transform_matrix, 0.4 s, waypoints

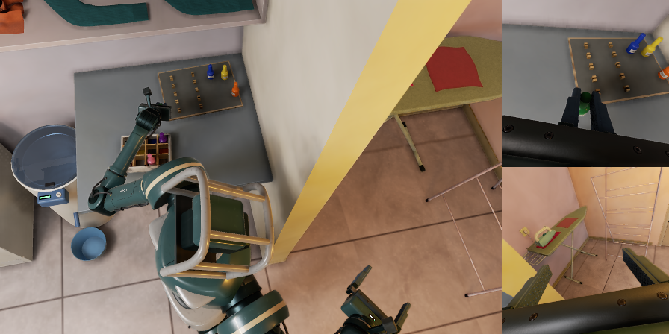R 353 -315 485, 91 24 -33, 24 -97 -5, 110. L 169 645 143, 43 60 -67, 81 -58 0, 16. Base. Camera -42 -220 1433, 27 33 -91, 85 -52 6
right matrix: 0.335 0.239 0.911 0.353 0.034 -0.970 0.242 -0.315 0.942 -0.050 -0.333 0.485; gripper: 0.110
left matrix: 0.390 0.812 0.434 0.169 0.543 -0.584 0.604 0.645 0.744 0.000 -0.668 0.143; gripper: 0.016
base: 0.000 0.000 0.000

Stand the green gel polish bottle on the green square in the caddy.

right matrix: 0.335 0.239 0.911 0.353 0.033 -0.970 0.242 -0.315 0.942 -0.051 -0.333 0.485
left matrix: 0.382 0.820 0.426 0.008 0.548 -0.572 0.610 0.621 0.744 0.001 -0.668 0.132; gripper: 0.010
